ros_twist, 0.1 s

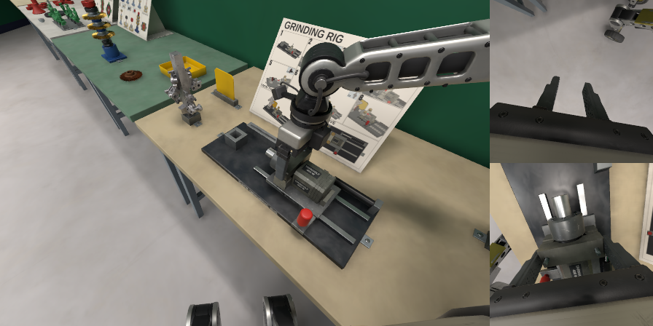R 400 -149 95, 0 0 -100, 65 -76 0, 96. L 360 410 259, 0 0 -100, -98 -18 0, 40. Base. Head -5 50. Camera 117 -7 439, 64 -6 -77, -9 -100 0

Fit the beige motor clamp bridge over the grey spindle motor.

right_twist: {linear: {x: -0.001, y: 0.002, z: -0.006}, angular: {x: 0.00, y: 0.00, z: 0.00}}
right_gripper: {position: 0.085}
left_twist: {linear: {x: 0.000, y: 0.000, z: 0.000}, angular: {x: 0.00, y: 0.00, z: 0.00}}
left_gripper: {position: 0.040}
cmd_vel: {linear: {x: 0.000, y: 0.000}, angular: {z: 0.00}}
head: {pan: 0.00, tilt: 0.00}
